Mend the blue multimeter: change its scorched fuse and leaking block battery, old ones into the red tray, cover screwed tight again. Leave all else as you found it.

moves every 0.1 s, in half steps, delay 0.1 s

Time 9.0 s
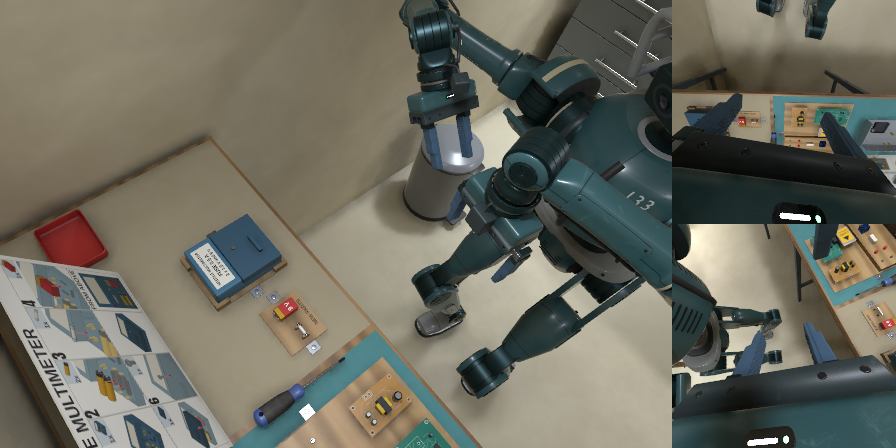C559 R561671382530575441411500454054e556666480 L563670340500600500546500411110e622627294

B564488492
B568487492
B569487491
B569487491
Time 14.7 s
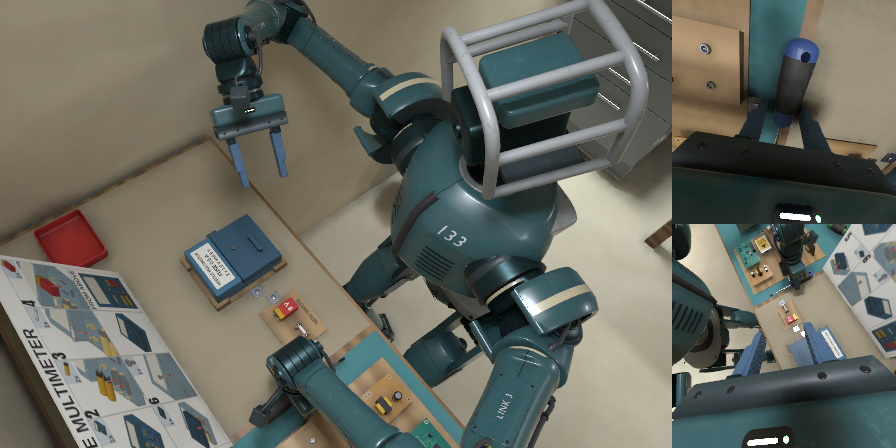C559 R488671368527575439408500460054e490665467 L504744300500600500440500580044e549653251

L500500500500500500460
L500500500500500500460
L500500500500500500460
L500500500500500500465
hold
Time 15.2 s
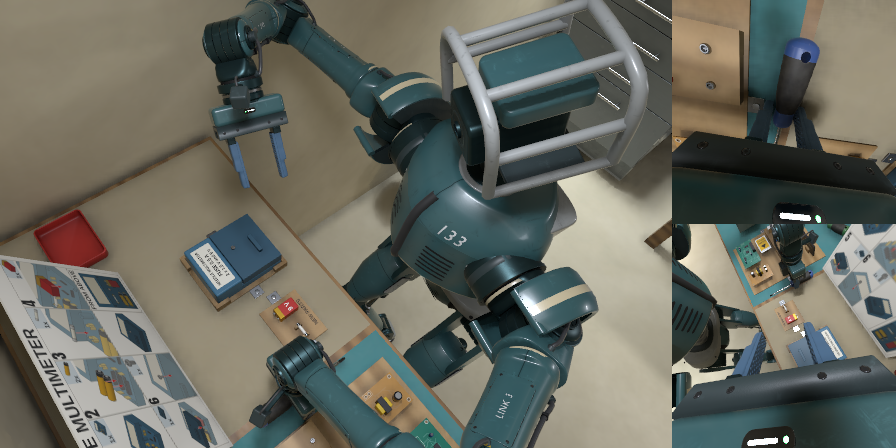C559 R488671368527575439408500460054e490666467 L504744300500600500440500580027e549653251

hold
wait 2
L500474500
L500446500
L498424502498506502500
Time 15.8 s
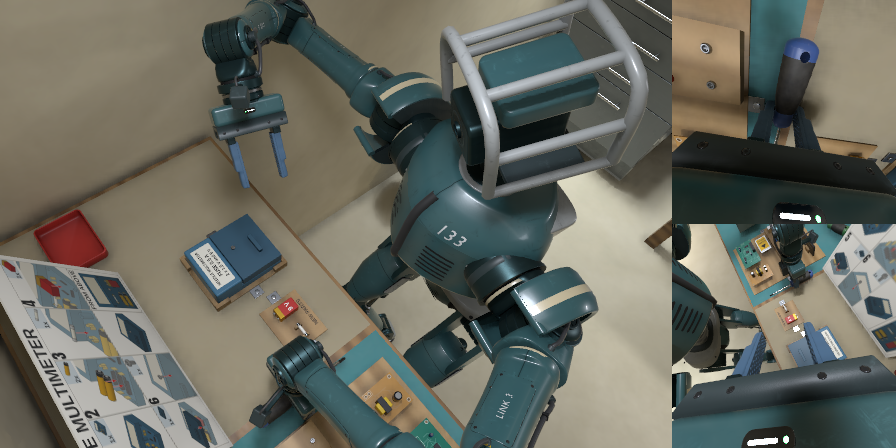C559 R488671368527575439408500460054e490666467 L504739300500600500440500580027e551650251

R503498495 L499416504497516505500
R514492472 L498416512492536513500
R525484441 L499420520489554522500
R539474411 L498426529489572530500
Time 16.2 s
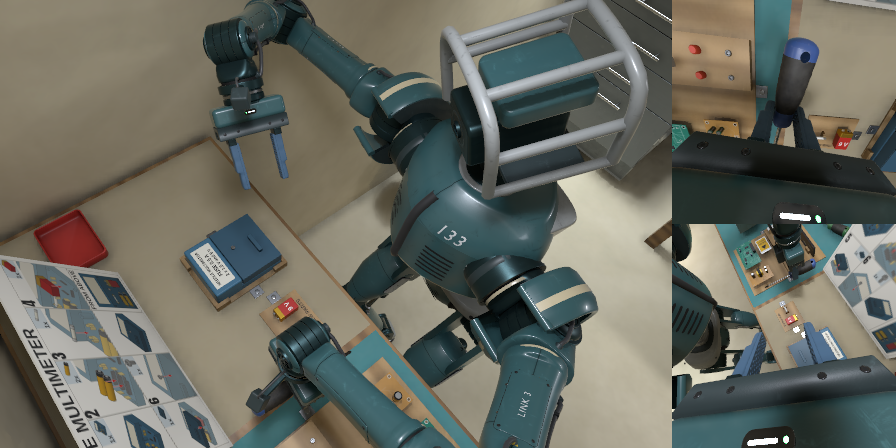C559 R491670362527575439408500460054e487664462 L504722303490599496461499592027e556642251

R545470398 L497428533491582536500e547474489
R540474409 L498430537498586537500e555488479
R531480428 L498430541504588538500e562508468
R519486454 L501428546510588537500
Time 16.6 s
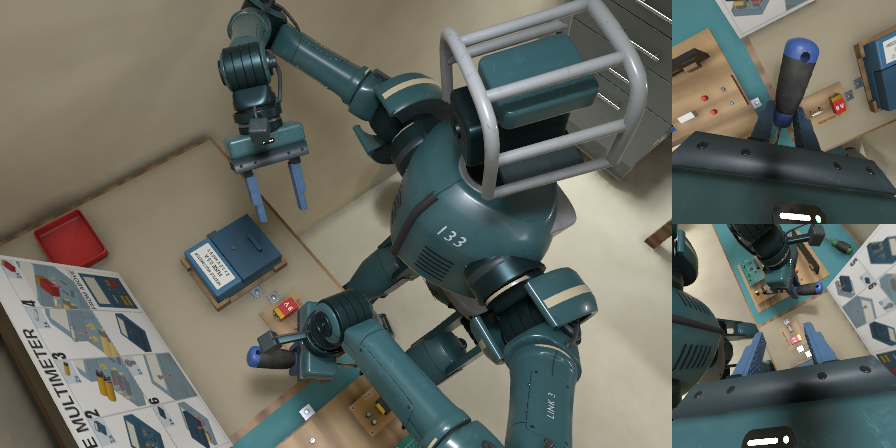C559 R499664344526575440408500460054e479656445 L504707310465593508522499598027e567640247

R510492474 L504428548516588536500
R504496489 L506428550521588533500
L509430547525586528500
L510440539524572523500
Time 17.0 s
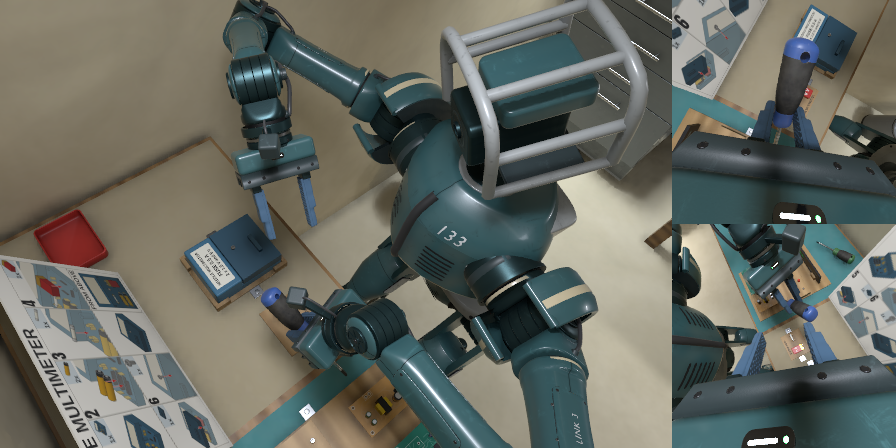C559 R500663340526575439408500460054e478655442 L505694319459582540569500572027e577650239

L509452531521558515500
R500500502500498500500 L505470519515538508500
L504484512509522505500
L503494506
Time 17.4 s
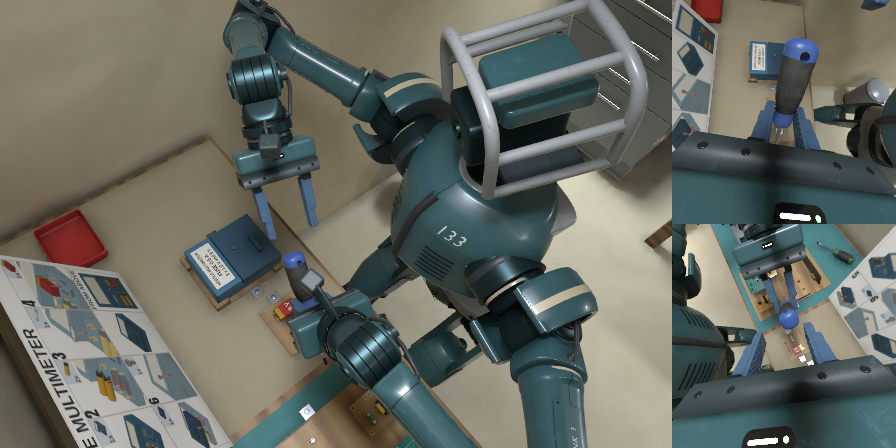C559 R500663340527575439409500459054e478655442 L506685325470571564590500543027e576656237

R500500500
hold
hold
hold
R505518481500500500497
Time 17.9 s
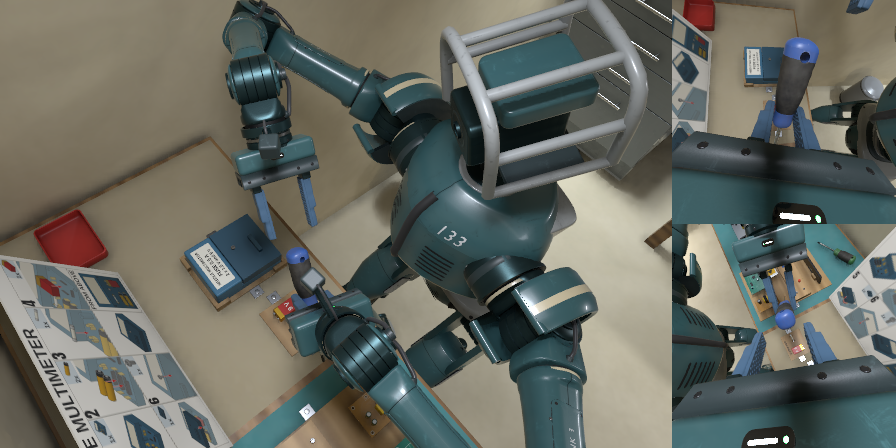C559 R500663340527575440409500459054e478655442 L507685325471571565591500541027e576656237

R510536464500500500496e493500479
R515550453 Le502494502
R515550455
R514544463
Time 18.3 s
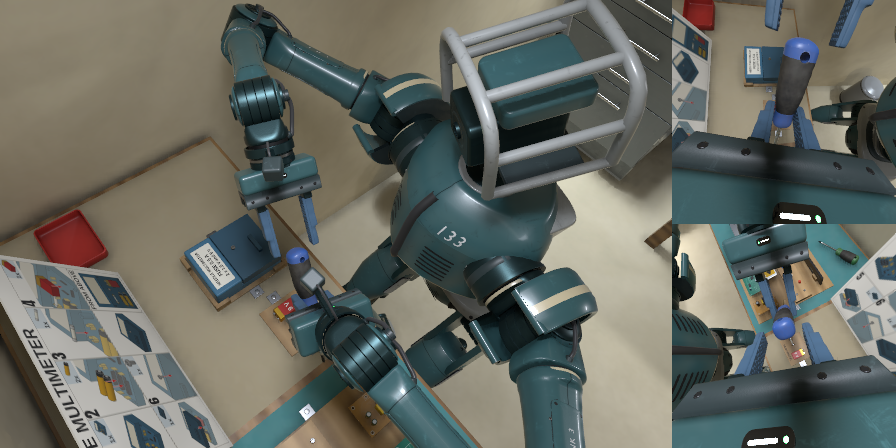C559 R503672332527575440409500459050e476655436 L507685325471571565591500541027e576655237

R512534472
R509522480
R504514489
R503506495
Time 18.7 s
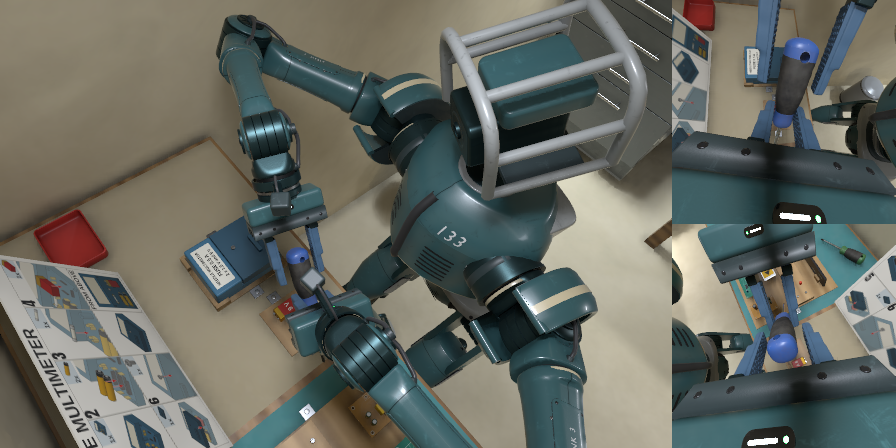C559 R505678328527575440409500459050e474657432 L507685325471571565591500541027e576655237

hold
hold
R500500500500500500460
R498500500500500500460
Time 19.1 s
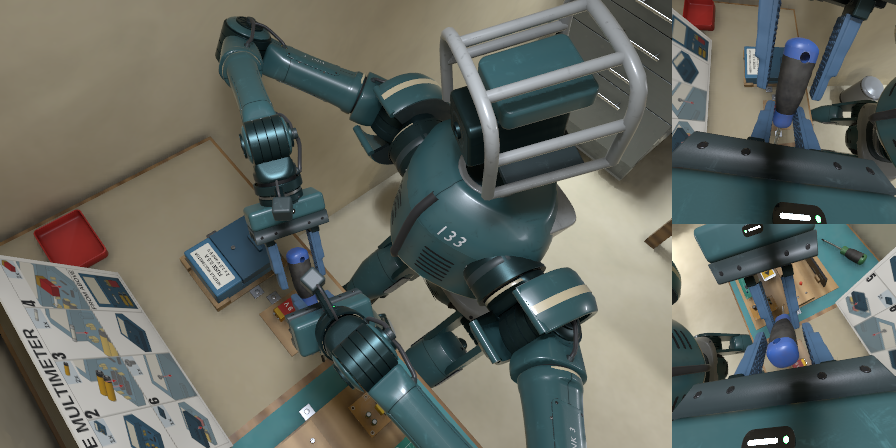C559 R505678327527575440409500459050e474657432 L507685325471571565591500541027e576655237

R498500500500500500460
R500500500500500500461
hold
hold
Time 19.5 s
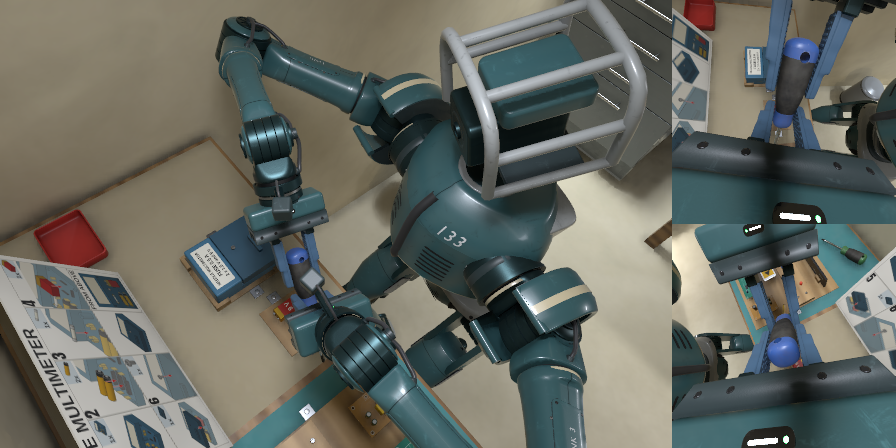C559 R505678327527575440409500459033e474657432 L507685325471571564591500541027e576655237

hold
hold
L500500500500502500525
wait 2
L500500500
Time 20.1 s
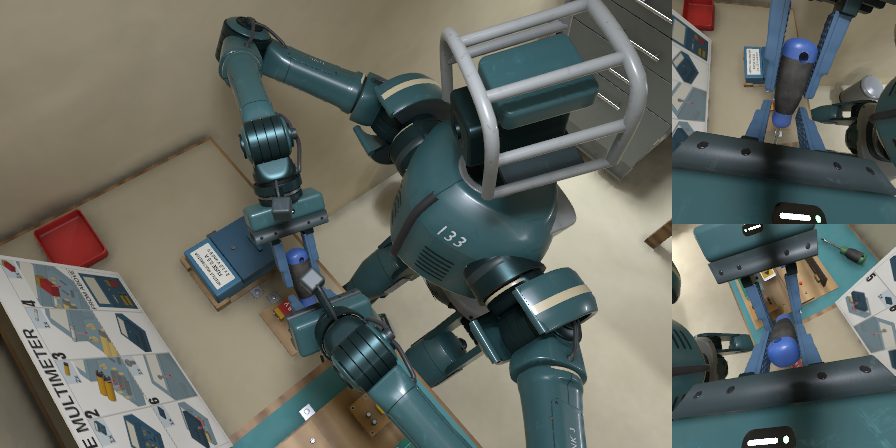C559 R505678327527575440409500459033e474657432 L507685325471571565592500540045e576656237

hold
hold
R499504504 L506486487
R496512513 L516462463
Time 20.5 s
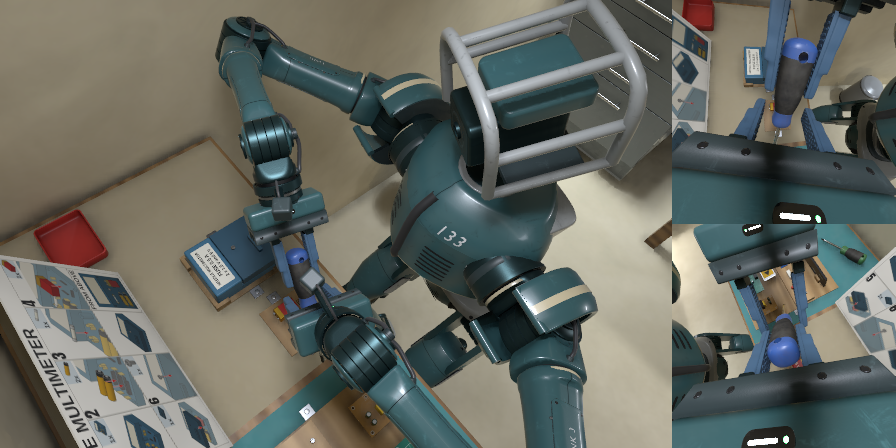C559 R505678328527575440409500459033e474657432 L507684324472571565592500540052e577656237

R487520522502510500500 L521448452
R478522530506528501500 L519452456
R467518536512550502500 L514466472
R458512541521574503500 L507480483
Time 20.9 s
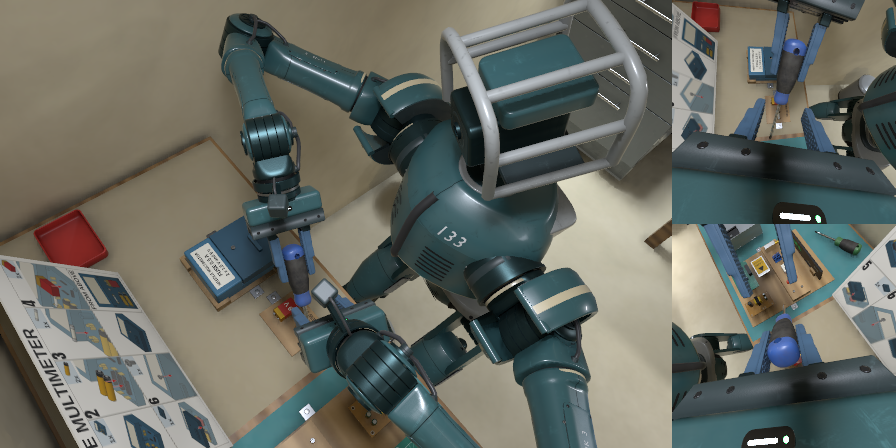C559 R501682332518577439404500472033e477656439 L510675316471571565592500540052e584656236

R452508544524588500500 L505490491
R453506546526594498500e524432498
R455508550525596492500e522438486
R457506551524596488500e517446479
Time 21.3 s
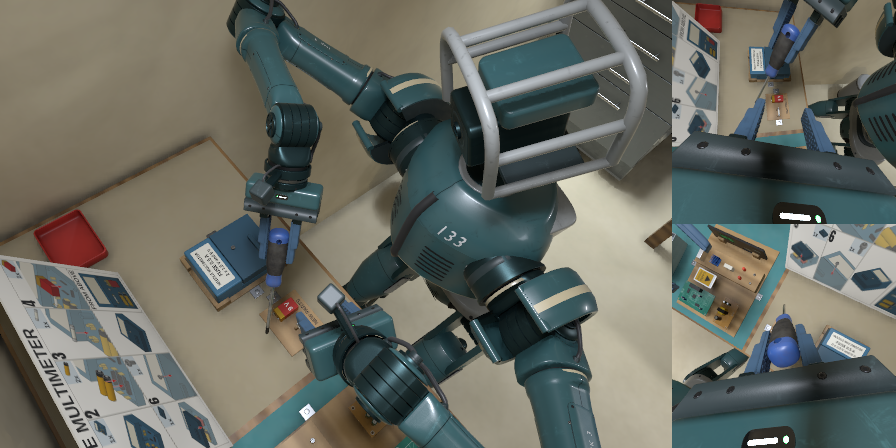C559 R490684343480588456409500542033e481643440 L511673315471571565592500540052e585656236

R459506551522594484500e513458478
R461506551517594481500e511468478
R465506550515596479500e510474484
R467504550511594478500
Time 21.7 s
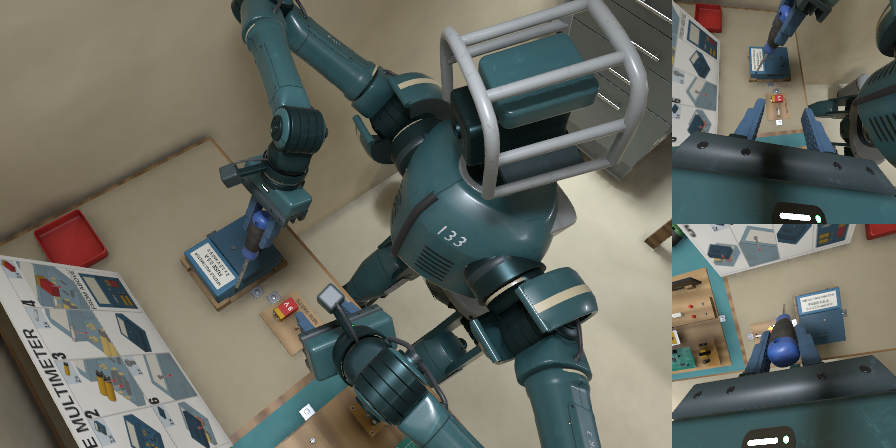C559 R483685353471594482449501586033e484636436 L511674315471571565592500540052e585656236

R469504547506594477500
R471506547504594473500
R473504545500594474500
R472504541494594477500e506506527
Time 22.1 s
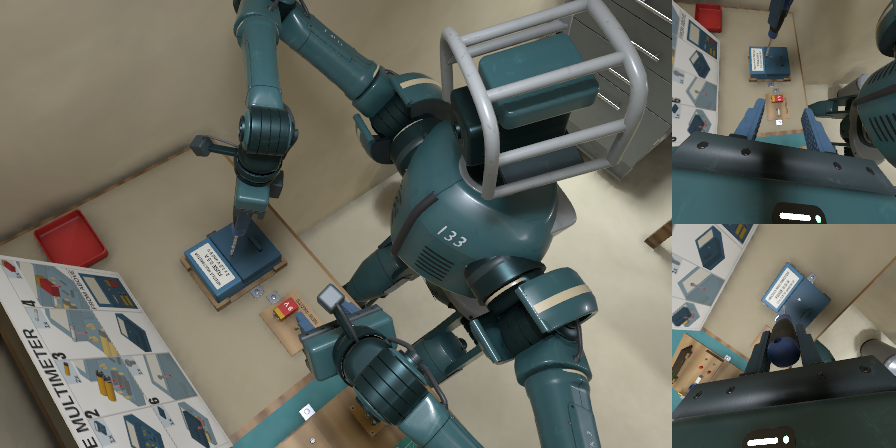C559 R477686363484599502515500599033e484637438 L511673315471571565592500540052e585656236

R473502537493584481500
R478502528492570485500 L500500500
R485502519494548489500
R492502511495530495500
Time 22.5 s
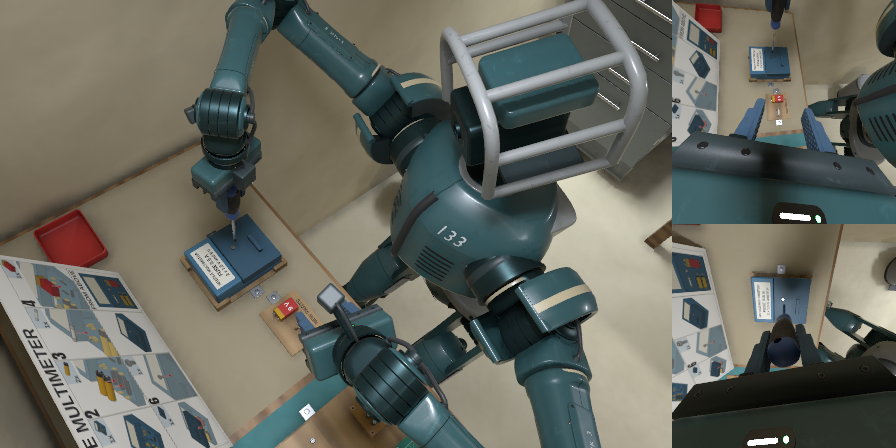C559 R472687370498600502566500575033e485639443 L511673315471571565592500540052e585656236

R495500505498514498500
hold
R500498500
R500500500500500500500
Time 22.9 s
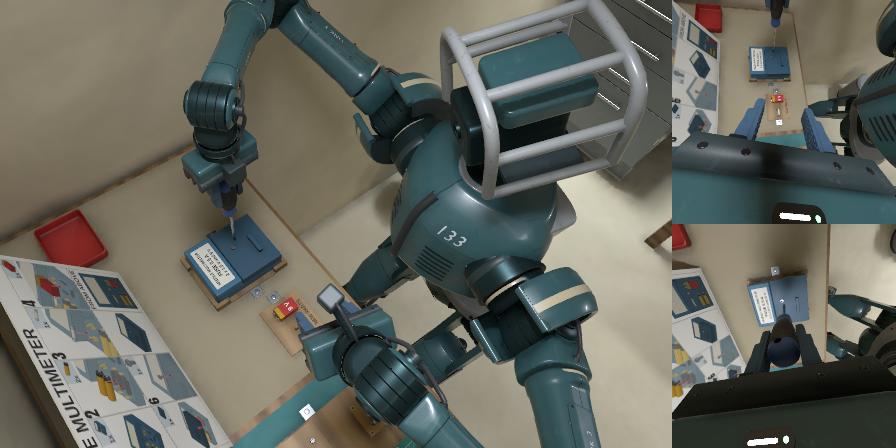C559 R471687371500600500573500569033e486639444 L511674315471571565592500540052e585656236

hold
R500500500
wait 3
R498514498
R493530497
R491540497
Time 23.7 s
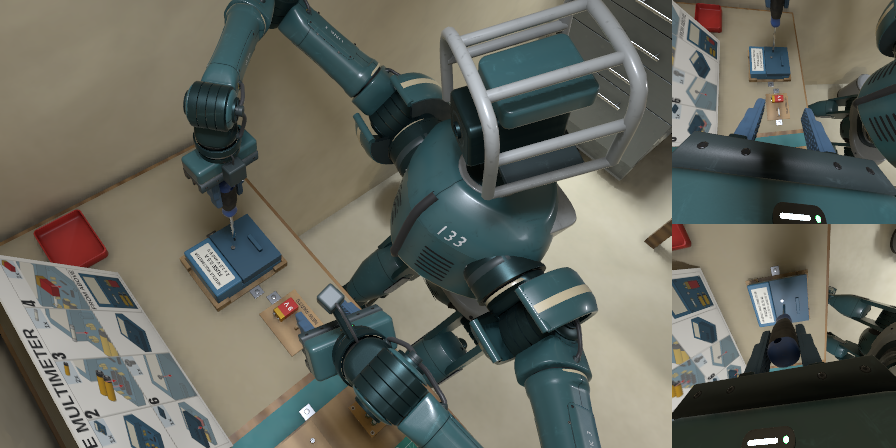C559 R471689370500600500573500569033e485640444 L511673315471571565592500540052e585656236

R494538499
R498528498
R500518498
R500518500
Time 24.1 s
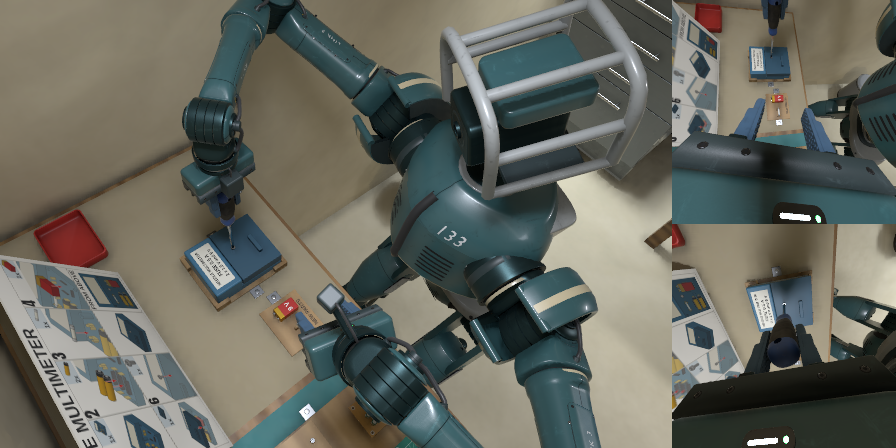C559 R470694370499600500573500569033e484642444 L512673315471571565592500540052e585656236

R498520500
hold
hold
R498518502498452498500
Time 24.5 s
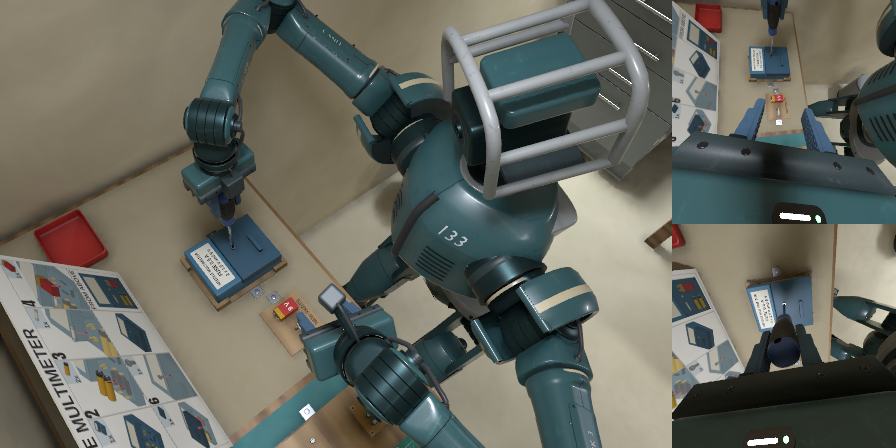C559 R469694370499600500573500569033e484642444 L512673315471571565592500540052e585656236

R498516502498406500500e495516505
R498514502498382500500e493520505
R498514500498380500500e492520501
R498514500500380500500e490522502
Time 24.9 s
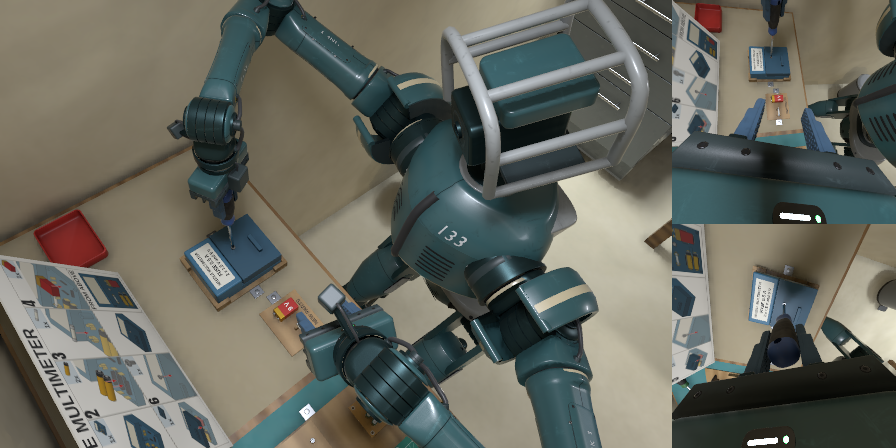C559 R469694370500600500507500600033e483645445 L511674315471571565592500540052e585656236

R498514500498380502500e490524502
R500514502498380502500e492522503
R498514502498378500500e495518505
R498512502498380500500
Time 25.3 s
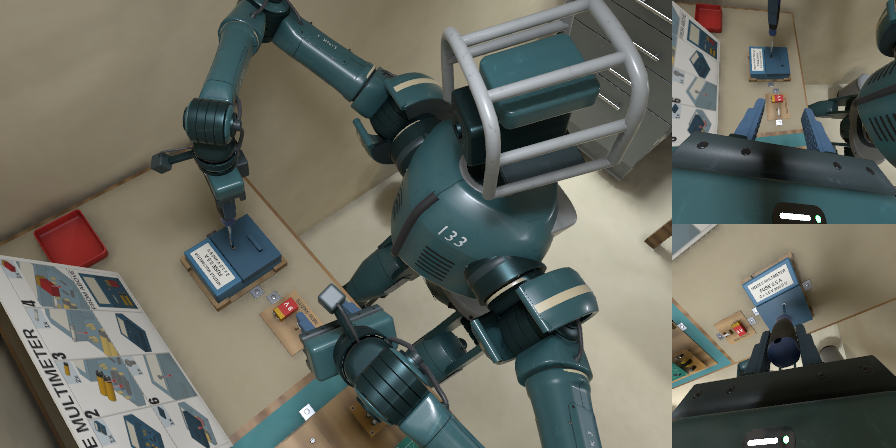C559 R470694370500600500438500578033e481648445 L511674315471571565592500540052e585656236

R498512500500378500500
R500512500500380502500
R498512502498380500500
R498512502498380500500e496516503
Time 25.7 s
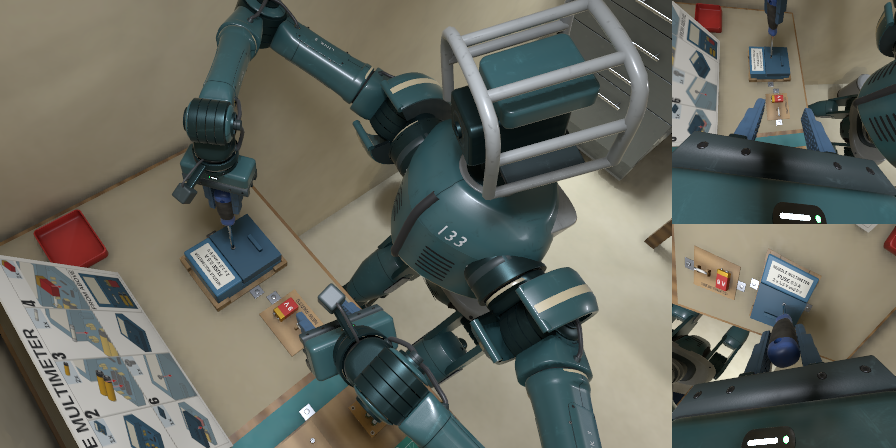C559 R470694370500600500400500503033e480652445 L511673315471571565592500540052e585656236

R498512502498380500500e496514503
R498512500500380502500e496512499
R498512500500378500500
R498512502500380500500
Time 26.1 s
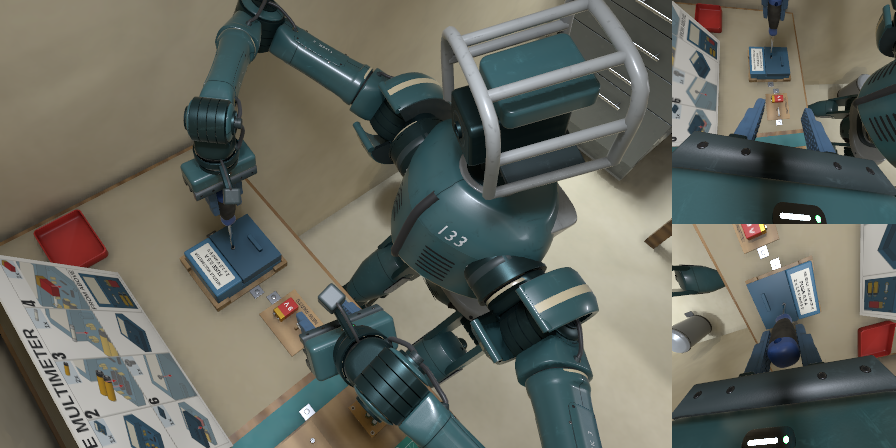C559 R470694370500600500440500420033e479654444 L511674315471571565592500540052e585656236

R498512502500380500500
R498512502500380502500e496514499
R498512502500380502500e495514497
R498512502500378502500e496514499
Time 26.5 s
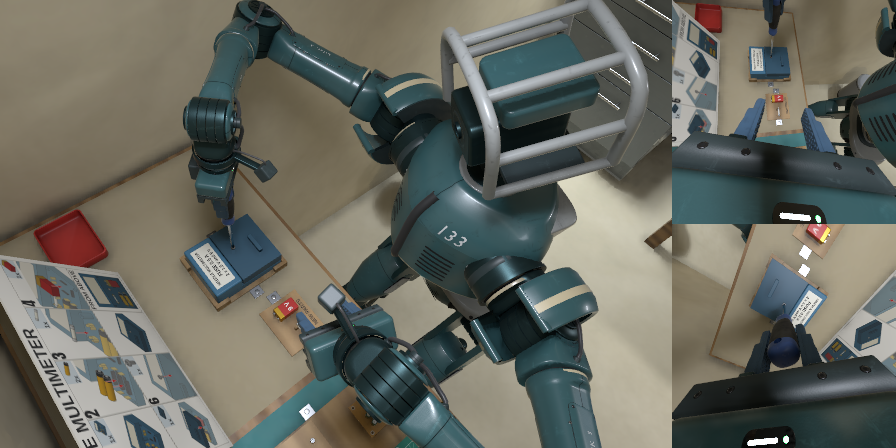C559 R470694370500600499511499401033e478657444 L511673315471571565592500540052e585656236

R498512500500386500500e495514497
R498512500502428500500
R498512500502470500500
hold
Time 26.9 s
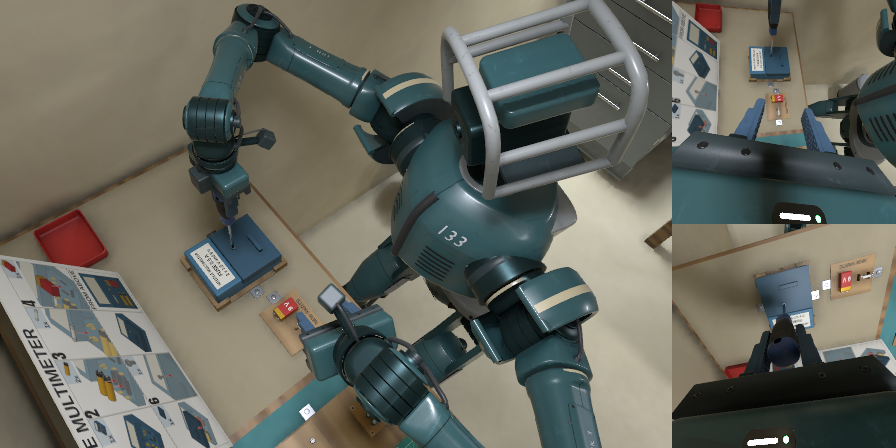C559 R469694370500600499568499427033e477659444 L511673314471571565592500540052e585656236

hold
R498502502
R498494502502508500500
R500492502502548500500
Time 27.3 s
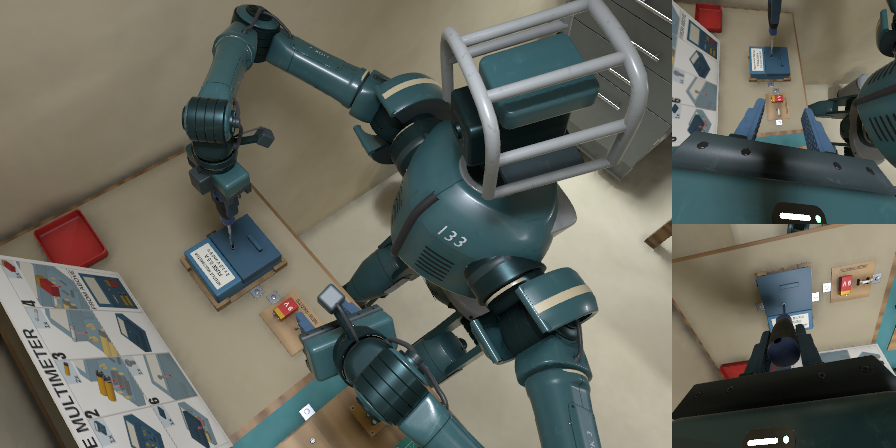C559 R469694371501600499567499426033e478659444 L511674315471571565592500540052e585656236

R502494500502590500500
R502498500502614500500
R500500500502618500500e507480505
R500500500502618500500
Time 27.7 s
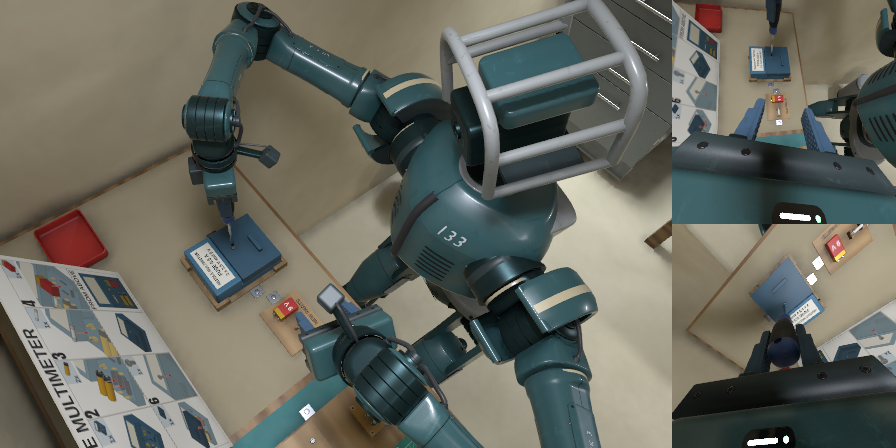C559 R469694371500600500490500401033e478656444 L511673315471571565592500540052e585656236

R502498500500618500500
R502500498500620500500
R500500500500618500500
R500500500502620498500e506482501
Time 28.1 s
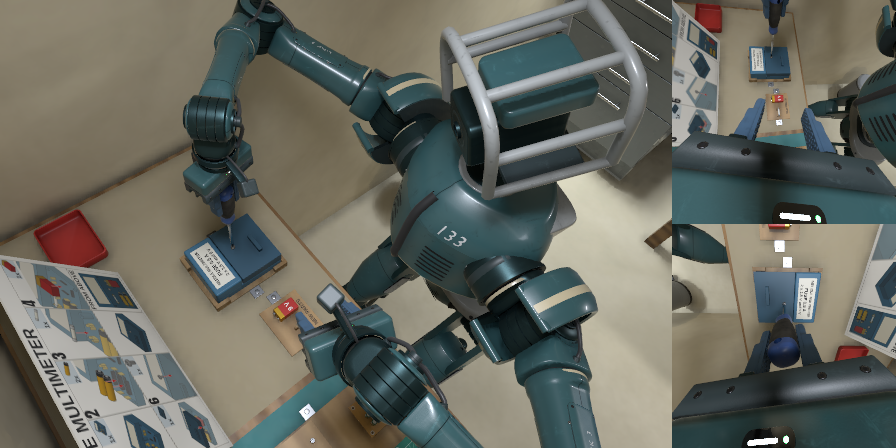C559 R469694371500600500418500442033e479654444 L511673315471571565592500540052e585656236

R500500500502620498500
R500498498502618500500
R500500498500618500500
R500500498500618500500e509482503
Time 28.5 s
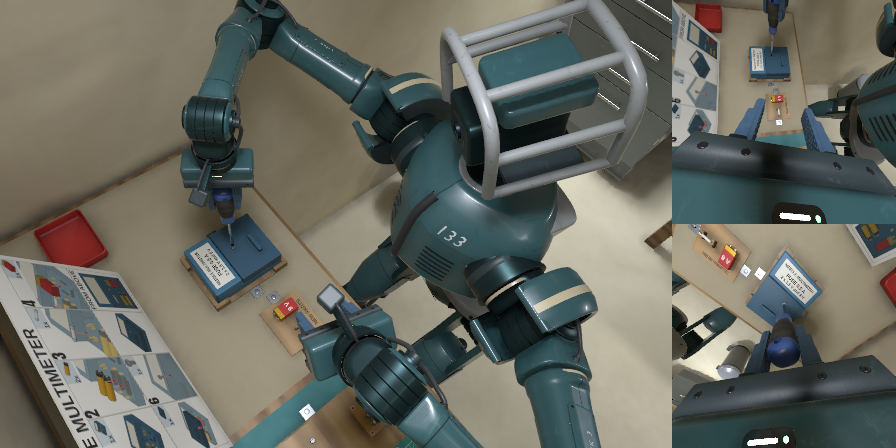C559 R469694370500600500403500524033e480651444 L511674315471571565592500540052e585656236

R500500500502620500500
R500498500502618500500
R500500500502620498500e506484501
R500500500500618498500
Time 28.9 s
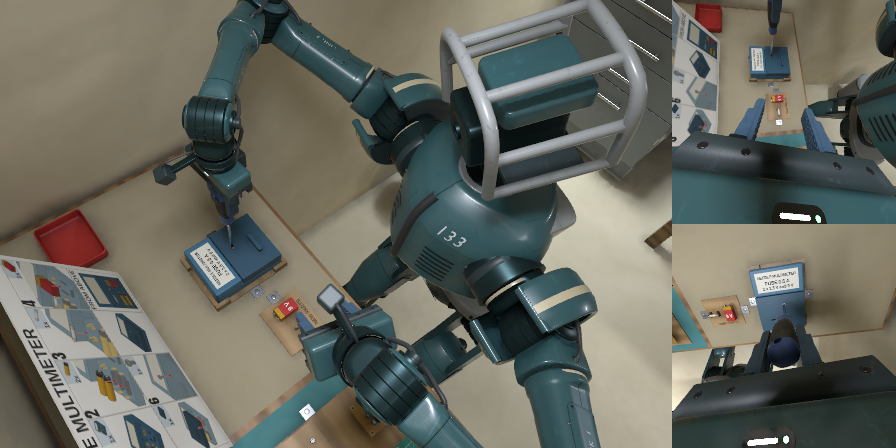C559 R469693370501600500455500589033e482647445 L511673315471571565592500540052e585656236

R500500500502620500500
R500500500502618500500e510478498
R500500500502618500500
R500498500502620500500
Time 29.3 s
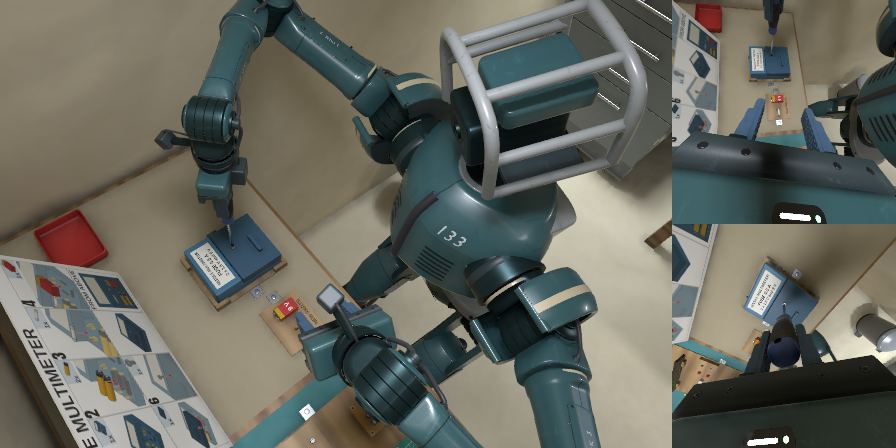C559 R469694370500600500527500596033e484643445 L511674315471571565592500540052e585656236

R500500500502612500500
R500508500500572498500
R500514500500520500500
R500512500500458500500e496506501
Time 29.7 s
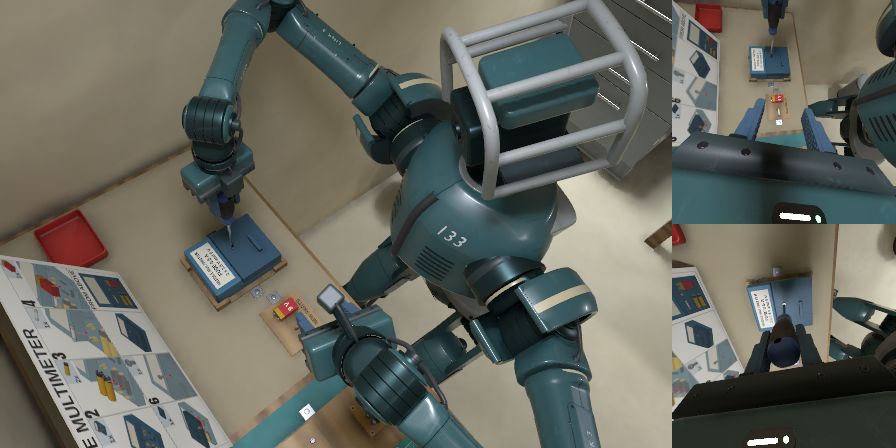C559 R469694370500600500569500572033e484641445 L511673315471571565592500540052e585656236

R500510500500408500500e494512501
R498510500498384500500e492520503
R498510500498380500500e490524504
R500510500498378500500e490522504
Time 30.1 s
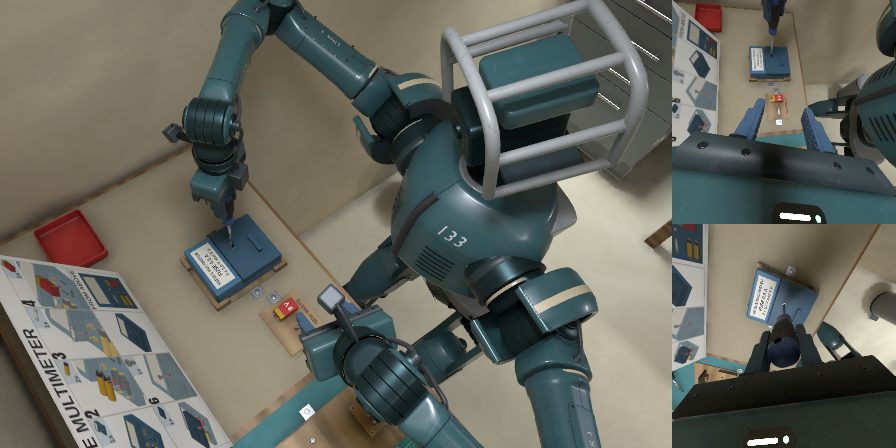C559 R469694370500600500508500600033e483644445 L511674315471571565592500540052e585656236

R500510500498378502500e490522504
R500510500498378500500e492522503
R498510500498378500500e492522503
R498510500498378500500e492522503
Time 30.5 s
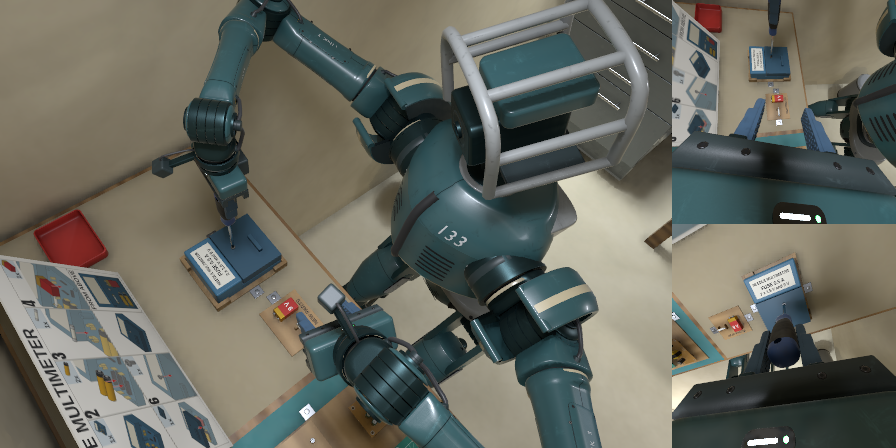C559 R470694370500600500429500571033e481647444 L511674315471571565592500540052e585656236

R498510500498380500500e492520503
R498510502498378500500e494520503
R498510502498378500500e494520503
R498510502498380500500e494520503
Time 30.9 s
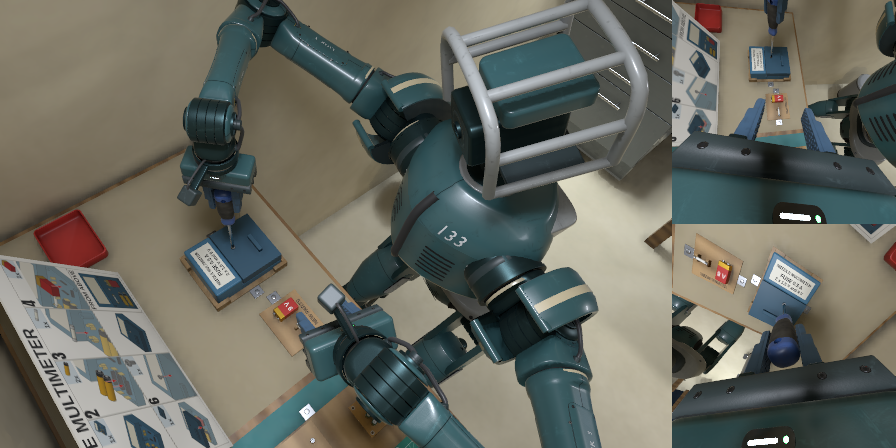C559 R470694370500600500402500482033e480651445 L511673315471571565592500540052e585656236

R498510500498380500500e494518503
R498510500498380500500
R498510500498378500500
R498510500498378500500
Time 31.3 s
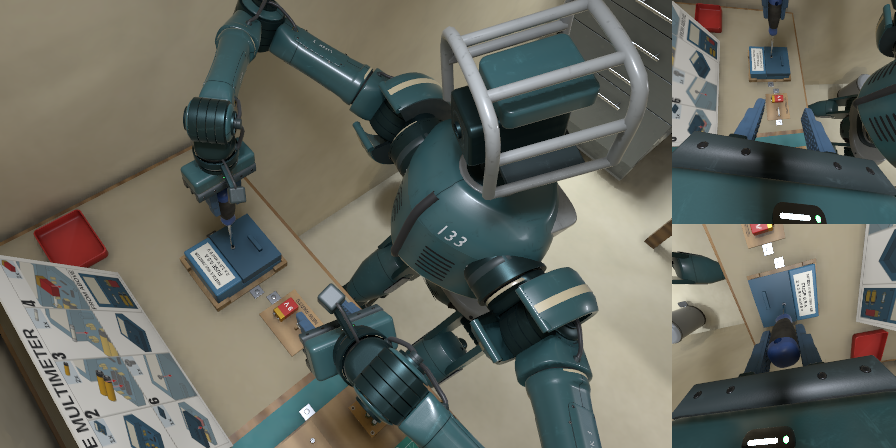C559 R469694371500600500449500414033e479654444 L511673315471571565592500540052e585656236

R498510502498378500500e496516501
R498510500498378500500e496514499
R498510500500378500500e496514499
R498510500500378500500e496514499
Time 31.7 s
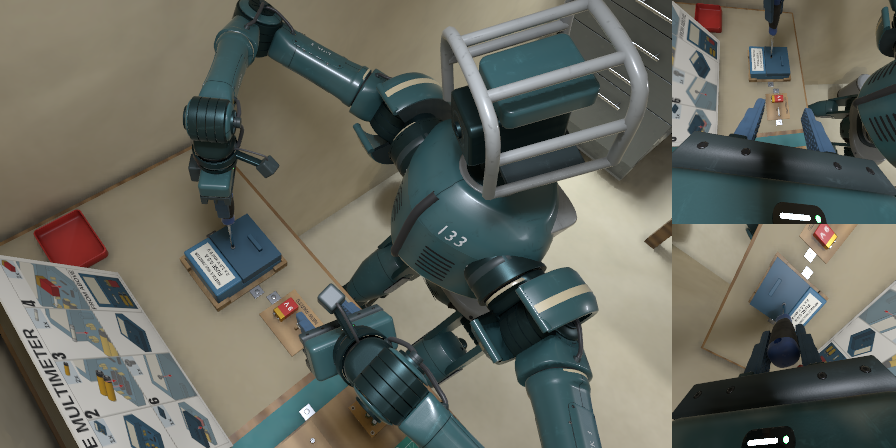C559 R469694370500600500532500405033e478656444 L511674315471571565592500540052e585656236

R498510502500386500500
R498510502500428500500
R500510502500468500500
hold
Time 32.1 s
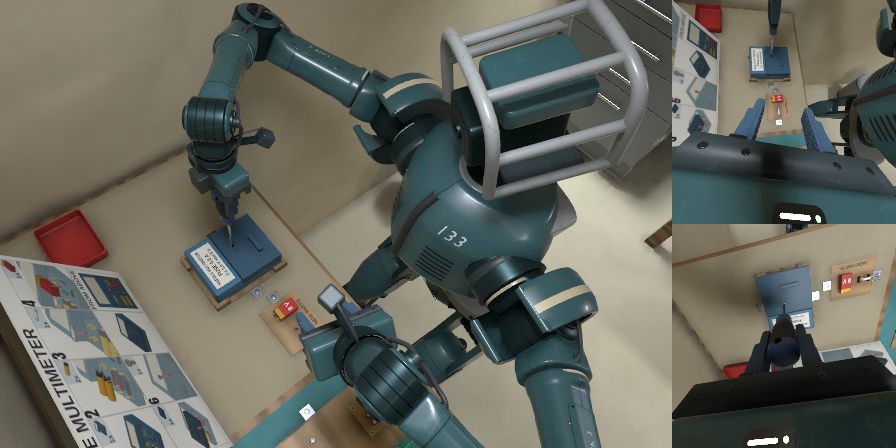C559 R469694371500600499568499427033e478658444 L511673315471571565592500540052e585656236

hold
R498500500
R498494500502508500500
R500492500502546500500
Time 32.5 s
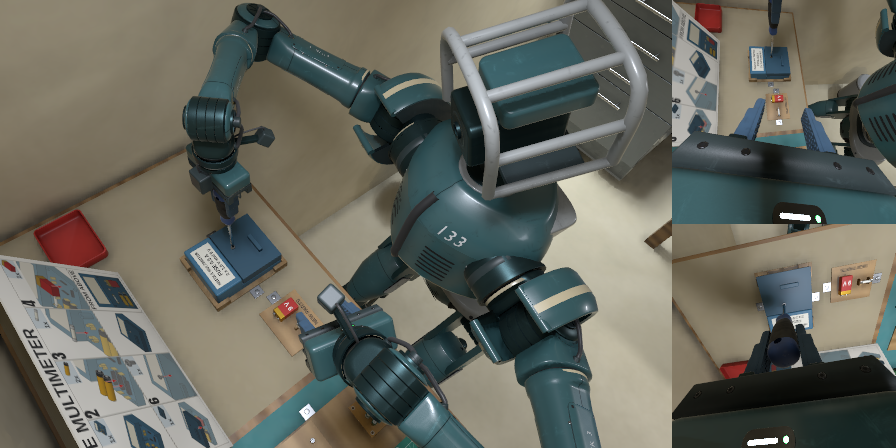C559 R469694371500600500564500424033e478658444 L511674315471571565592500540052e585656236

R502494502502590500500
R502498500502614500500e505484503
R500500500500618500500
R500498500500618500500
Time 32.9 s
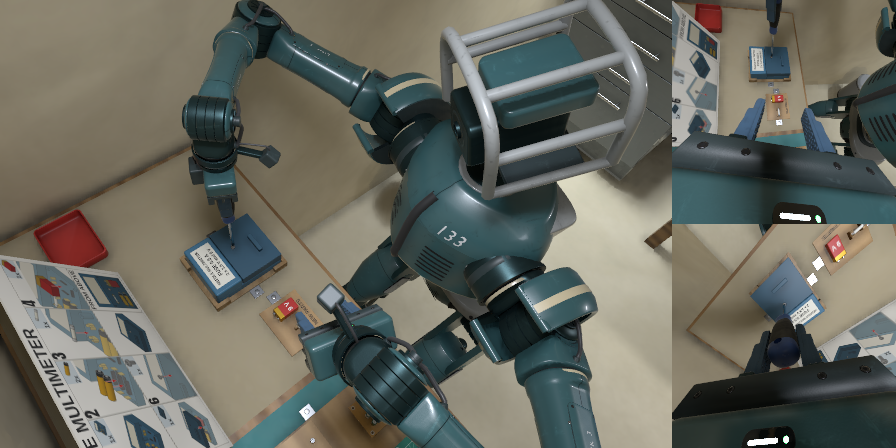C559 R469693371500600500490500400033e478655444 L511673315471571565592500540052e585656236

R500500500500620498500e507486503
R500500500502620498500
R500498498502618500500
R500498498502618500500
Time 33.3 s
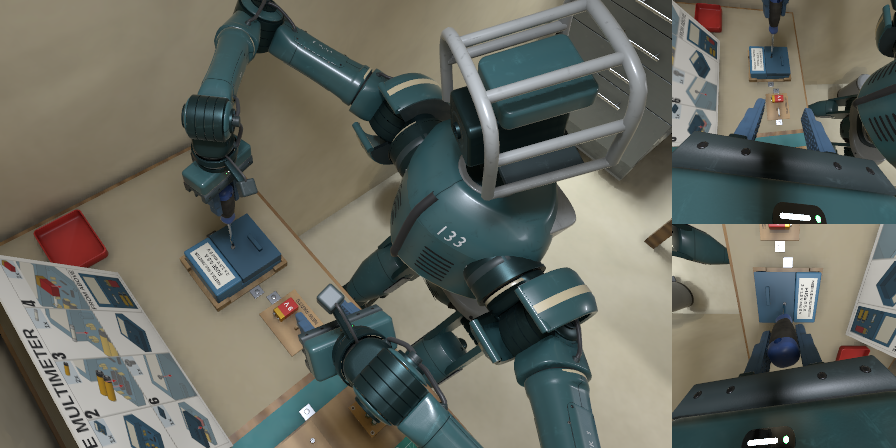C559 R469693370500600500418500443033e479653444 L511673315471571565592500540052e585656236

R500500500500618500500e507482503
R500500500500618500500
R502500500500620500500
R502500500502618498500e508482499
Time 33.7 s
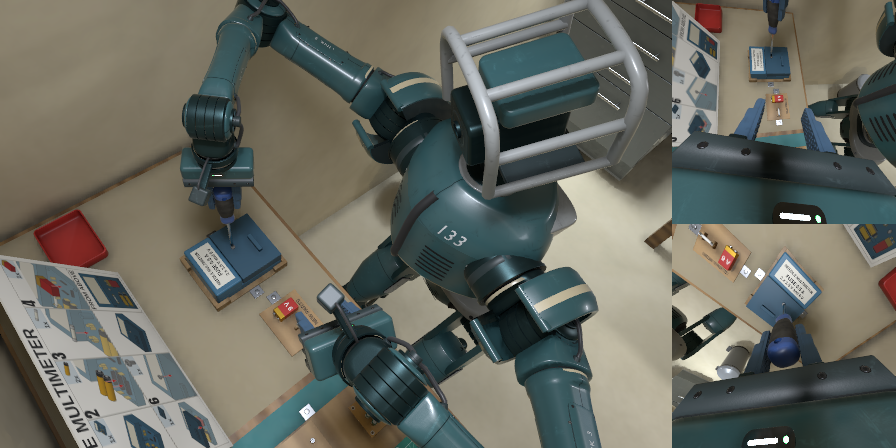C559 R469693370500600500401500514033e481650445 L511673315471571565592500540052e585656236

R500500498502618498500
R498498498502620500500
R500500500502620500500
R500500500502620500500e508480501
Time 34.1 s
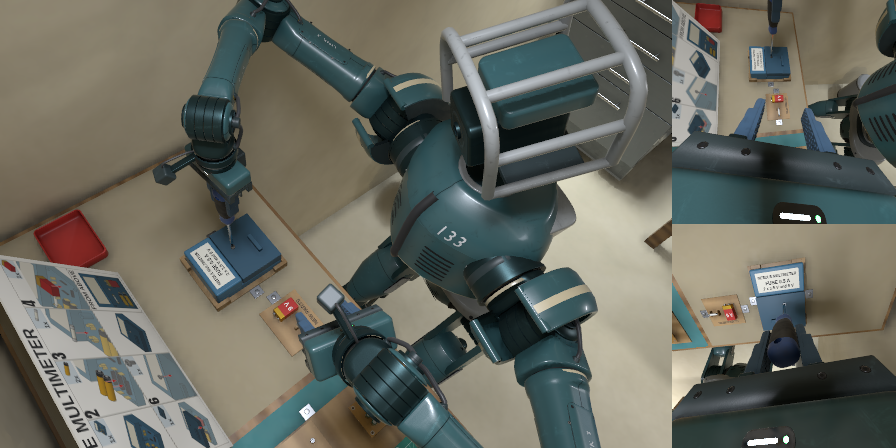C559 R469693370500600500445500584033e482646445 L511673315471571565592500540052e585656236

R500500500500620500500
R500498500502620500500
R500500500502618498500e510480498
R500500500502618498500
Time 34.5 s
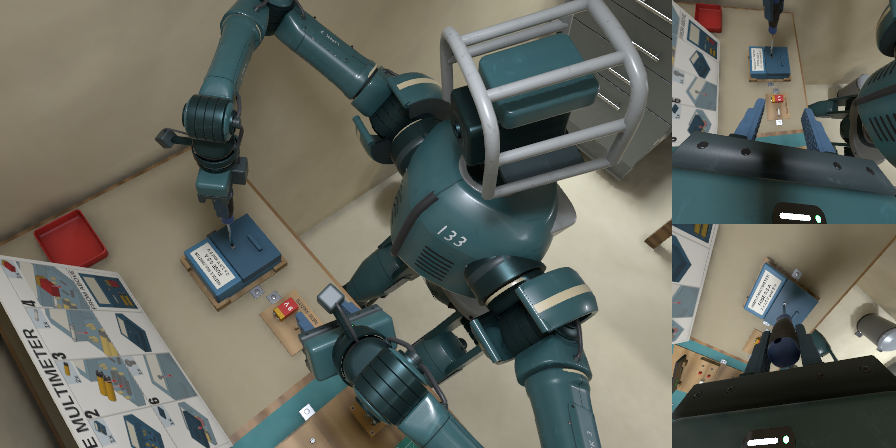C559 R469693370500600500537500593033e484642445 L511674315471571565592500540052e585656236

R500500500500610500500
R500508500500572500500
R500514500500522500500
R500512500500458500500
